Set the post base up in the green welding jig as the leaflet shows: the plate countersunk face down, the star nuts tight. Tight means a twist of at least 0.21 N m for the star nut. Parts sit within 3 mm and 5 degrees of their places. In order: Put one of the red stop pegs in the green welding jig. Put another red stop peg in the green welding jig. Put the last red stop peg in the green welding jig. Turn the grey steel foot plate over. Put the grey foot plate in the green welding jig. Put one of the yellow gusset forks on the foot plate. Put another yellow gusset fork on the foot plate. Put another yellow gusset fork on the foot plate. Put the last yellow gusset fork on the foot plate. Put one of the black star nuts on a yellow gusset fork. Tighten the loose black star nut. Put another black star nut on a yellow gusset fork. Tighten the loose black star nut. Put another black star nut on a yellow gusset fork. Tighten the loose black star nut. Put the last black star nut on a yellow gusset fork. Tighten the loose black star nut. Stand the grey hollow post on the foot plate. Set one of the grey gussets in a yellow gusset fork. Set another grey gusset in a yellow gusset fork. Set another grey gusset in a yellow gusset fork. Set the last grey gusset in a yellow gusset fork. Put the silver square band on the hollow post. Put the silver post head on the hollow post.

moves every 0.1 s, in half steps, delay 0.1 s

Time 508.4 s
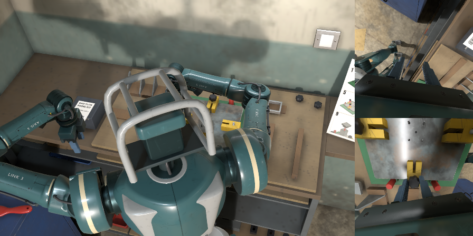C549 R474801508501600500494500400028e542752477 L390770453501600499504501600048e344710394

hold
R500500500500454500514
R500500500500408500510
R500500500500390500500
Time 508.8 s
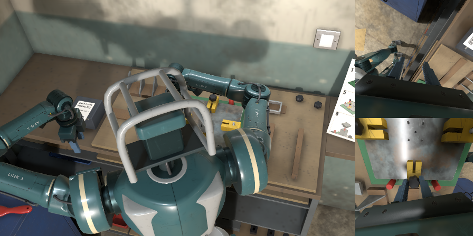C549 R474801508500600500504500400033e543751478 L390770453501600499504501600048e344710394

R500500500500388500500
R500500500500388500500
R500500500500390500500
R500500500500390500500
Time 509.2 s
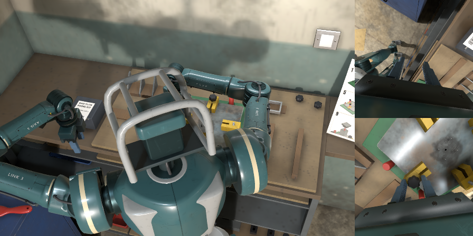C549 R474801508500600500569500428038e543749478 L390770453501600499504501600048e344710394

R500500500500388500500
R500500500500390500500
R500500500500390500500
R500500500500390500500
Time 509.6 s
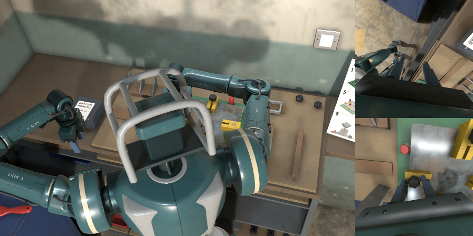C549 R474801508500600500599500512038e543747478 L390770453501600499504501600048e344710394

R500500500500390500500
R500500500500390500500
R500500500500390500500
R500500500500388500500
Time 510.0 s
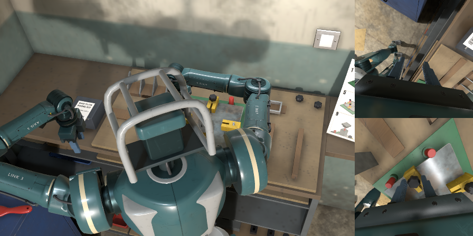C549 R474801508500600500559500581038e543746479 L390770453501600499504501600048e344710394

R500500500500388500500
R500500500500390500500
R500500500500390500500
R501498502500388500500
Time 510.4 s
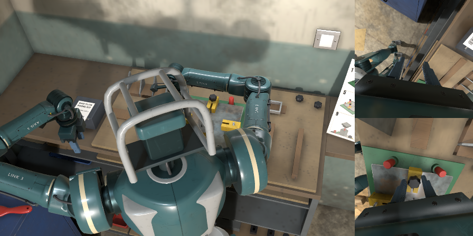C549 R474801508500600500491500600038e543744479 L390770453501600499504501600048e344710394

R501498502500388500500
R500500500499390498500e497484502
R500502500499390498500
R500500500500390500500
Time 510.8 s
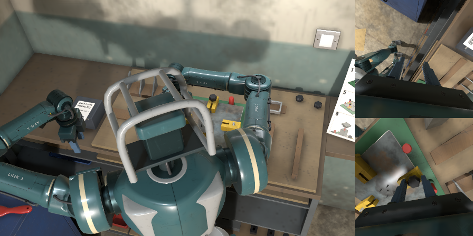C549 R474801508501600500415500552038e543742479 L390770453501600499504501600048e344710394

R500500500500390500500
R500500500500388500500
R499500498500388500500
R499500498500390500500
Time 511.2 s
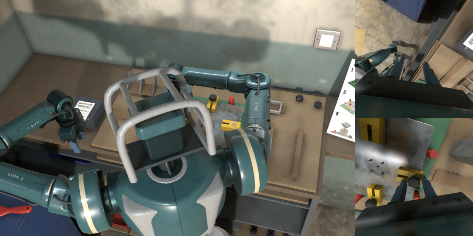C549 R474801508501600500404501473038e543741479 L390770453501600499504501600048e344710394

R500500500500398500500
R501500502500434500500
hold
hold
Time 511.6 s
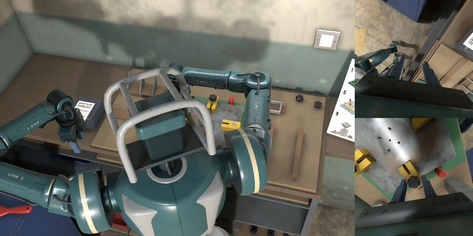C549 R474801508500600500443500418038e543740479 L390770453501600499504501600048e344710394

hold
R500500500500546500481
R500500500500592500500
R500500500500610500500
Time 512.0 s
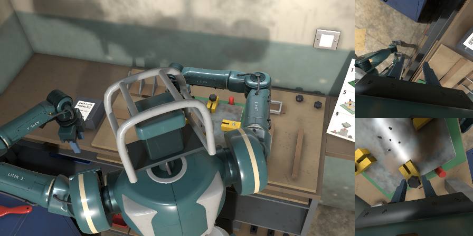C549 R474801508500600501434501425034e544741479 L390770453501600499504501600048e344710394

R500500500500610500500
R500500500500610500500
R500500500500612500500
R500500500500612500500
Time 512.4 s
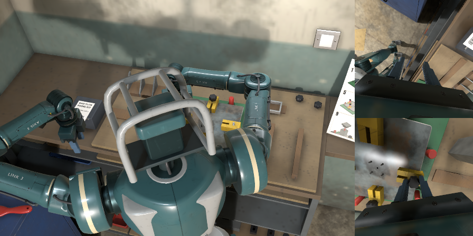C549 R474801508500600500401501486028e543742479 L390770453501600499504501600048e344710394

R500500500500610500500
R500500500500610500500
R500500500500612500500
R500500500500612500500
